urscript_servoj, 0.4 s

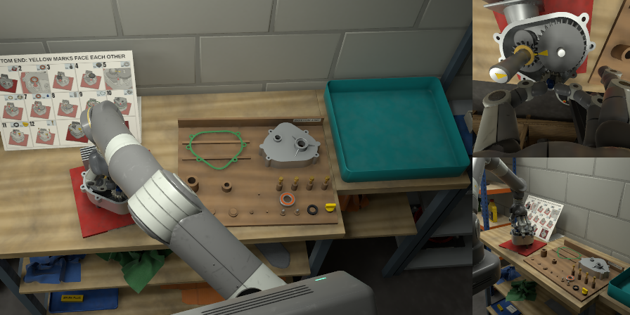R joints -49 52 -29 77 9 70 89, 617 341 147, -3 1 -100, -7 -100 -1, 10, tips 0 -19 158, 30 95 176, 0 15 160, -30 97 176. Torso joints 865. Base. Camera -160 240 1441, 52 -15 -84, -21 -98 4
servoj([-0.8497, 0.9040, -0.5075, 1.3466, 0.1549, 1.2182, 1.5467])
rq_move(238)
set_thumb([0.000, -0.019, 0.158])
set_index([0.030, 0.095, 0.176])
set_middle([0.000, 0.015, 0.160])
set_ring([-0.030, 0.097, 0.176])
set_torso([0.865])
set_base([0.000, 0.000, 0.0000])

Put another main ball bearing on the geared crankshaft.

servoj([-0.8504, 0.9005, -0.5089, 1.3454, 0.1515, 1.2237, 1.5462])
rq_move(229)
set_thumb([0.000, -0.020, 0.158])
set_index([0.030, 0.123, 0.159])
set_middle([0.000, 0.018, 0.160])
set_ring([-0.030, 0.122, 0.159])
